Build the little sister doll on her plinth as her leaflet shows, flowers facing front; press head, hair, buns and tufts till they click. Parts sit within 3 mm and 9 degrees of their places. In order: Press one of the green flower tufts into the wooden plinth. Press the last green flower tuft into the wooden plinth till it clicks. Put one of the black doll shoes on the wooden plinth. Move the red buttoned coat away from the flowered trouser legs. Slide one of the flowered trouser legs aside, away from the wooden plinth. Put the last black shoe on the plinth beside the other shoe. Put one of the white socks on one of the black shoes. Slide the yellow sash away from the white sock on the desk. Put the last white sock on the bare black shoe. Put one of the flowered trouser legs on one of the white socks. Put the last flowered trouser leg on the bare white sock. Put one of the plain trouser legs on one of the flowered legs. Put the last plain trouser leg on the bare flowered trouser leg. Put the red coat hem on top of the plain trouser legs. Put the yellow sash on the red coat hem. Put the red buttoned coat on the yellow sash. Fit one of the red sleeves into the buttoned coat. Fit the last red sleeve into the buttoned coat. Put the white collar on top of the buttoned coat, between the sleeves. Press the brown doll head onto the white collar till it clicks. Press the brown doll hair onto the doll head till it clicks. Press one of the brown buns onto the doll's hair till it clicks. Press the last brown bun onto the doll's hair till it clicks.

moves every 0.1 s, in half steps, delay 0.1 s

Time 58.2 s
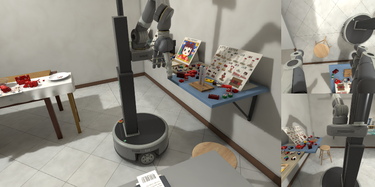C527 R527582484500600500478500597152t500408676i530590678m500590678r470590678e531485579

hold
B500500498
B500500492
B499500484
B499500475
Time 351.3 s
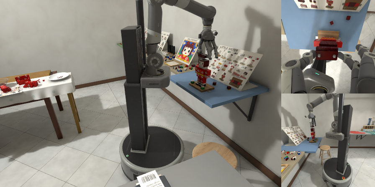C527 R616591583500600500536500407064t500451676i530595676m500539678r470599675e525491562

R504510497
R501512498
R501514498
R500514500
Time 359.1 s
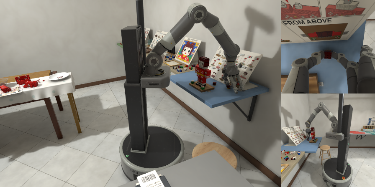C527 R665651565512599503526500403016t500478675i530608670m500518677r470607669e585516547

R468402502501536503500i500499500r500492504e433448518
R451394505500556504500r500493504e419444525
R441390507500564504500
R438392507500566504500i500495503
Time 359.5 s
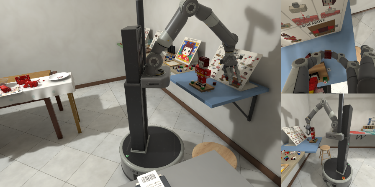C527 R658632566512599501499501400016t500478675i530607671m500518677r470598675e571506551

R437392507500568504500i500493504
R437394511498566504500
R434396516498564504500
R432398520498562504500i500497501r500499500
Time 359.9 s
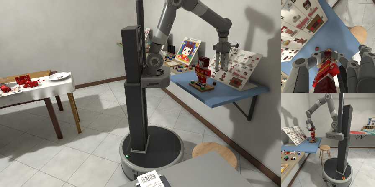C527 R644608568509599496451501413016t500478675i530601674m500518677r470595676e550496558

R429402525496558503500
R427410531496556503500i500497501
R421434537497554501500i500497501
R422462535498550499500
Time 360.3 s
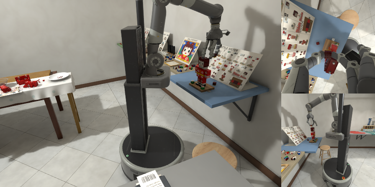C527 R629586573506599491418500443016t500478675i530598675m500518677r470594676e531492561

R452500521498530499500
R484528505499510502500
R500526500
R502508501
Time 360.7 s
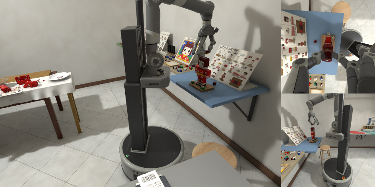C527 R618585578505599488407501464016t500478675i530596676m500518677r470594676e522491562

hold
hold
hold
hold
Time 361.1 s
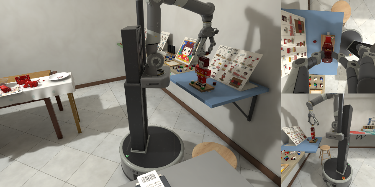C527 R618586578504599489407500464016t500478675i530596676m500518677r470594676e523491562

R500506496
R501510494502502501500
R502514496
R500518500
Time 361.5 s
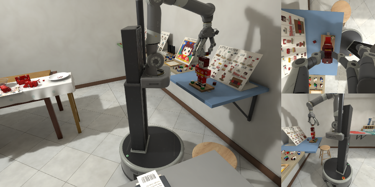C527 R618587577504599489407500465016t500478675i530596676m500518677r470594676e523491562

R500518500
R500514500
R500512500
R500514500
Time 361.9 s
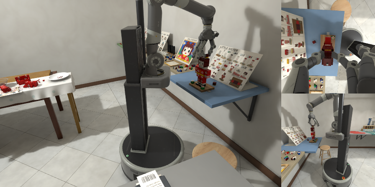C527 R618590577504599489406500465016t500478675i530596676m500518677r470594676e524492562

R500514500
R498516499
R498516499
hold
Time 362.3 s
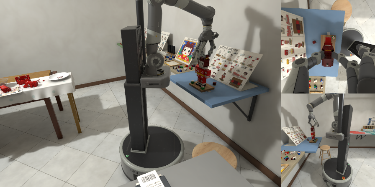C527 R618592577504599489406500465016t500478675i530596676m500518677r470594676e525491562

R498506499
R498498499
R500496500
R501494498
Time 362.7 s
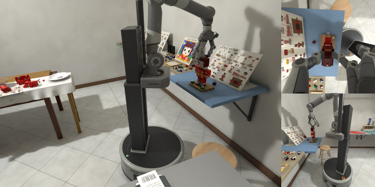C527 R618591578504599489406500465016t500478675i530596676m500518677r470594676e524492562

hold
hold
R500498500
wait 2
R500494500
R500490500
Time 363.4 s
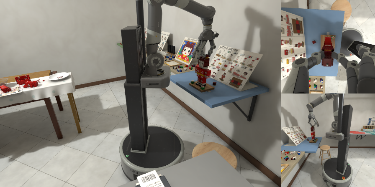C527 R618591577504599489406500465016t500478675i530596676m500518677r470594676e524492562

R500490500
hold
hold
hold
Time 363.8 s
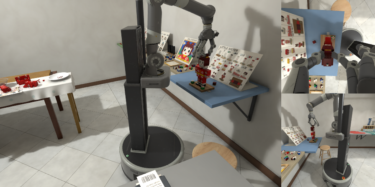C527 R618589577504599489406500465016t500478675i530596676m500518677r470594676e524492562

R500504500
R500510500
R500514500
R500516500
R498516499
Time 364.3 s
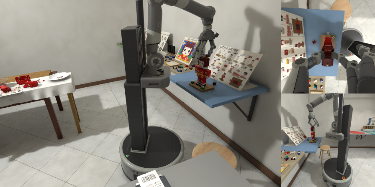C527 R618591577504599489406500465016t500478675i530596676m500518677r470594676e525492562

R498520499
R498520499
R498518499
R498508499
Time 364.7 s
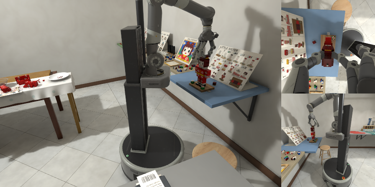C527 R618592577505599489406501465016t500478675i530596676m500518677r470594676e525491562

R498500499
R500496500
R501494498
hold
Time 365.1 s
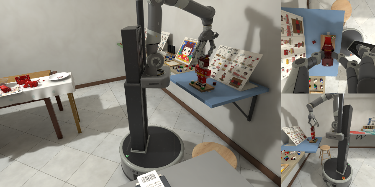C527 R618591578504599489406500465016t500478675i530596676m500518677r470594676e525492562

hold
hold
R500492500
R500488500
hold
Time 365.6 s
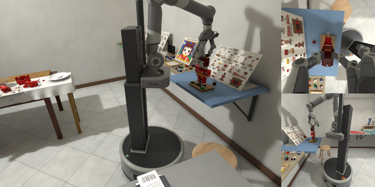C527 R618590577504599489406500465016t500478675i530596676m500518677r470594676e524492562

hold
hold
R498504499t500511496m500483493
R498508499t500501500m500499500
Rt500498500m500501500
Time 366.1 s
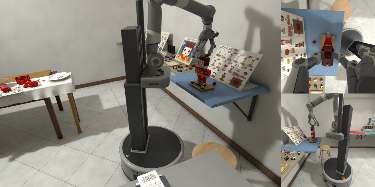C527 R618590577504599489406500465017t500478675i530596676m500518677r470594676e524492562

R500498500t500497500m500502500
R500476500t500496499m500503499
R504460497499496502500t500492500i500508496m500509500r500509496
R516476486496482503500t500484500i500518490m500517500r500517491
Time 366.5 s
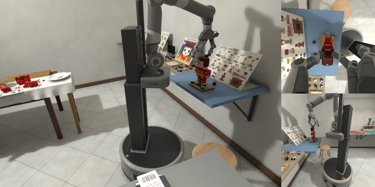C527 R618589577504599489406500465023t500475675i530595676m500521678r470594676e524492562

R535508475496466503500t500482501i500520488m500520501r500517491
R550544476499454506500t500486500i500518488r500516489
R554568484504448511500i500512491r500514489
R562584497510444512500t500496500i500508494r500511491
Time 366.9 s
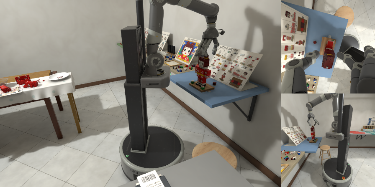C527 R625589573503599489417496444059t500458676i530616664m500541678r470613667e530492561

R564590505515444514500i500504496r500507494
R564594511519448516500i500502498r500504497
R561598517522458515500i500502498
R552600526523474516500i500503497e618556473
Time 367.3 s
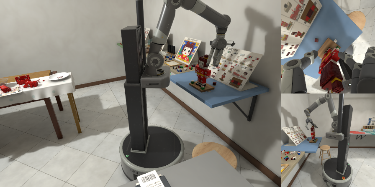C527 R638608574494600498448495415065t500455676i530621660m500543678r470624657e554497559

R542600532520490519500i500505496e615566474
R532598536516506521500
R523592540514516522500i500503497
R514576536508518520500
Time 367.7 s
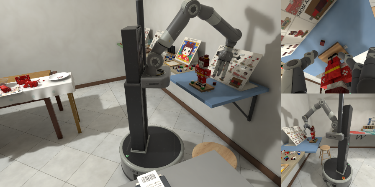C527 R648630580479597511457501410065t500455676i530624658m500543678r470625657e580512555

R506560525505514513500
R499540515504508506500
R496524509
R496510503
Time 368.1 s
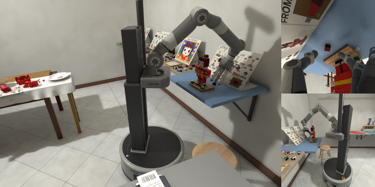C527 R649644586469593518448499415065t500455676i530624657m500543678r470625657e592523555

R497502501
hold
hold
R494518504t500508500m500491500
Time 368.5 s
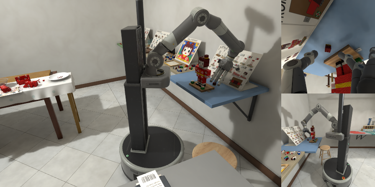C527 R649645587469593519448500415065t500455676i530625657m500543678r470625657e592523555

R488536507t500512500m500488500
R487540509t500512500m500487500
R490530506t500512500m500487500
R494518504501500498500t500512500m500487500
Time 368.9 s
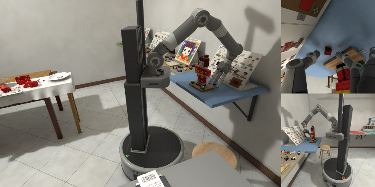C527 R647651588469593519448500415046t500464676i530625657m500533679r470625657e594525556

R497508501t500512500m500487500
Rt500511500m500494500
Rt500506500m500495500
Rt500504498i500499501m500491496
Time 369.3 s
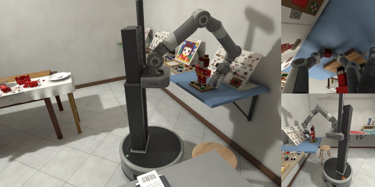C527 R646654589470593519448500415021t500476676i530625657m500520679r470625657e594525556

Rt500510495i500494505m500478490r500496503
Rt500517492i500493506m500469485r500492507
Rt500519492i500492506m500470486
Rt500521491i500492506m500468484r500492506
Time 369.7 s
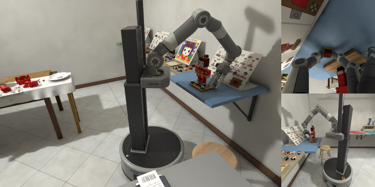C527 R646654589470593519448500415017t500477676i530620661m500518678r470621660e594525556

Ri500492506m500467484r500492506
R501492498t500521491i500492505r500492506
R504482496i500492505r500492505
R512464493i500492505
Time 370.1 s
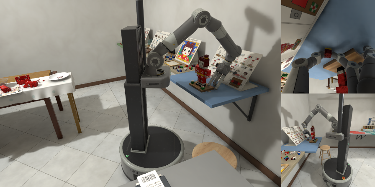C527 R646653589470593519448500415017t500478675i530611668m500518677r470612667e594525556

R516448490500498500500i500492505r500497502
R513438487504494497500i500492505r500495503
R509434482507488495500
R508428479509484491500i500496502r500497501e468470475
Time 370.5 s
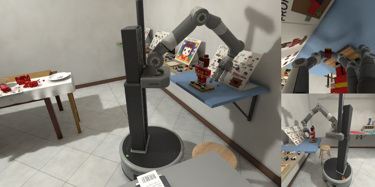C527 R649643586471594519450502414017t500478675i530601674m500518677r470606672e591521555

R509420478512482490500r500498501
R508406475512480488500r500498501
R508394470513478487500i500499500r500496502
R503386472513478487500
